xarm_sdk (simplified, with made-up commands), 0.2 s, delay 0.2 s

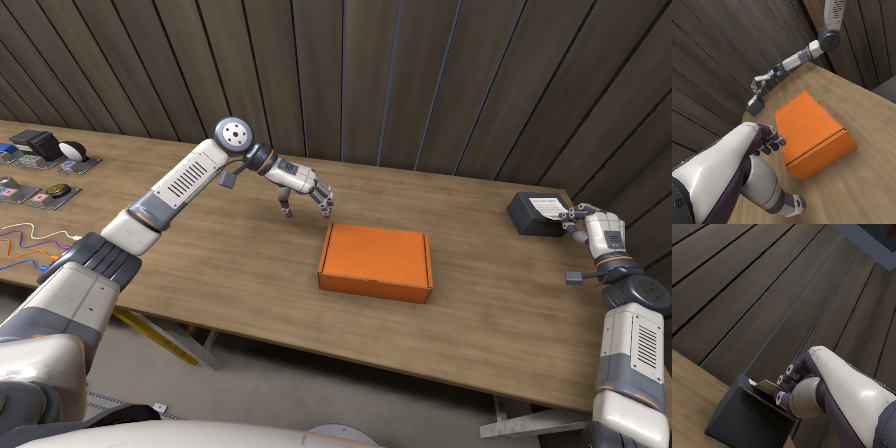R 685 -487 101, 86 9 -50, 50 5 86, 0, tips 15 40 124, 21 51 126, 4 53 124, -13 48 121, -28 49 109. L 547 154 148, 1 -18 -98, -3 98 -18, 78, tips 15 0 125, 21 -93 125, 4 -93 126, -13 -94 122, -27 -94 107. Base. Camera 129 14 590, 66 11 -74, 17 -99 0
right.set_servo_cartesian([684.9, -487.0, 101.4, 120.1, 0.0, 95.8])
right.set_gripper_position(0)
right.move_thumb(14.8, 40.4, 123.6)
right.move_index(20.8, 51.0, 125.8)
right.move_middle(3.8, 52.9, 124.4)
right.move_ring(-12.6, 47.6, 121.3)
right.move_little(-28.0, 48.8, 109.3)
left.set_servo_cartesian([547.1, 154.4, 147.6, -169.9, 0.1, -178.2])
left.set_gripper_position(695)
left.move_thumb(14.9, 0.1, 124.6)
left.move_index(21.1, -93.3, 125.3)
left.move_middle(4.1, -93.5, 125.7)
left.move_ring(-12.9, -93.9, 121.7)
left.move_little(-27.2, -93.8, 107.5)
base.move(0.0, 0.0, 0.0)

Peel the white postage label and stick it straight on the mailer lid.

right.set_servo_cartesian([674.1, -487.6, 153.0, 120.1, 0.0, 95.8])
right.move_thumb(16.0, 48.8, 120.0)
right.move_index(20.1, 43.5, 123.0)
right.move_middle(3.9, 51.0, 123.7)
right.move_ring(-12.7, 46.8, 121.5)
right.move_little(-27.9, 48.7, 109.3)
left.set_servo_cartesian([546.4, 154.3, 148.2, -169.9, 0.2, -178.2])
left.move_thumb(15.0, 0.2, 124.6)
left.move_index(21.1, -93.6, 125.5)
left.move_middle(4.1, -92.8, 125.6)
left.move_ring(-12.8, -94.1, 121.7)
left.move_little(-27.6, -95.1, 107.2)
base.move(0.0, -0.1, 0.0)
